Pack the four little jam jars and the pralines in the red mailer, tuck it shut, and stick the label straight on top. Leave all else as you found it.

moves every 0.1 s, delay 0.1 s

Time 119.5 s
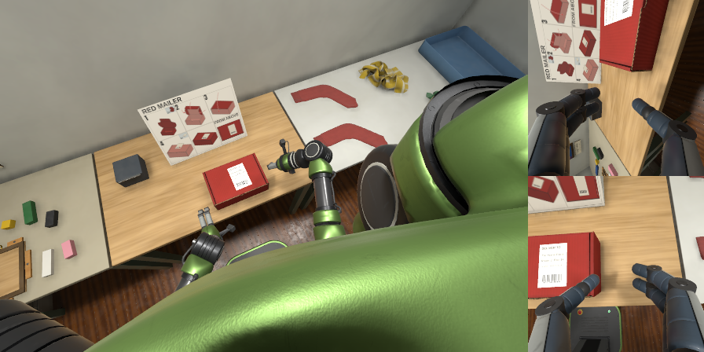C567 R516709354478586545590501544045t500468646i512530646m488530647e547652251 L446711295467558574524581447045t500531645i512470646m488470647e429644186

hold
hold
hold
L500500499
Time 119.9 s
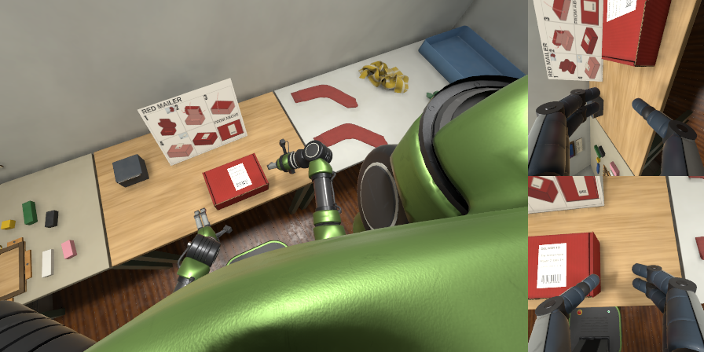C567 R516709354478586545590500543045t500468646i512530646m488530647e547651251 L444710294467558574523582447045t500531645i512470646m488470647e430642183

hold
hold
hold
hold
hold
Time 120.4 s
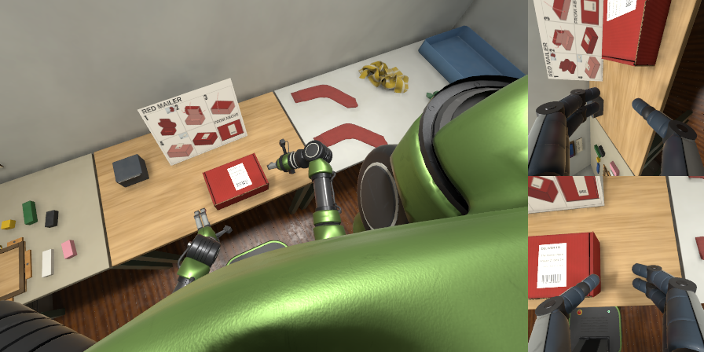C567 R516709354478586545590500543045t500468646i512530646m488530647e547651251 L444710294467558575523582447045t500531645i512470646m488470647e430642183

hold
hold
hold
hold
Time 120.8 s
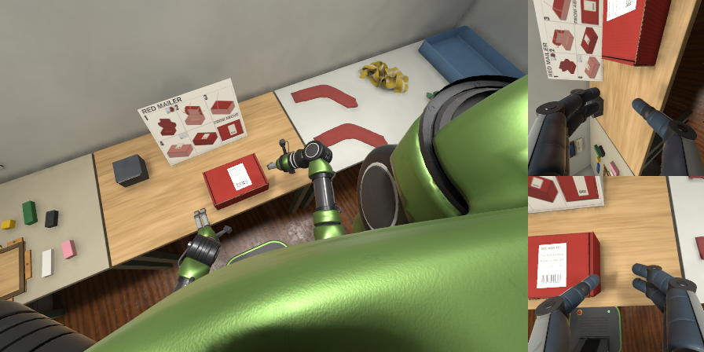C567 R516709354478587545590500543045t500468646i512530646m488530647e547651251 L444710294466558574523582447045t500531645i512470646m488470647e430642183

hold
hold
hold
hold
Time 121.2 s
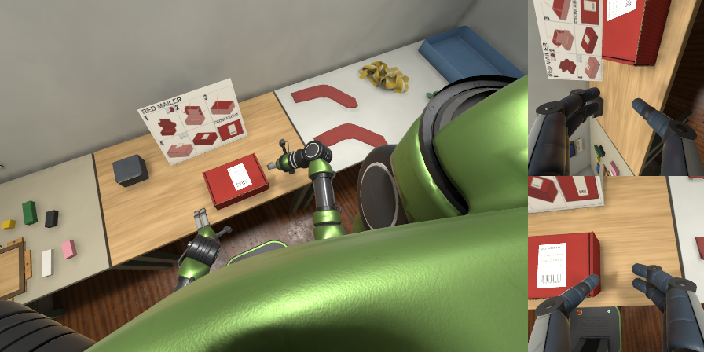C567 R516709354478587545590500543045t500468646i512530646m488530647e547651251 L444710294466558574523582447045t500531645i512470646m488470647e430642183

done
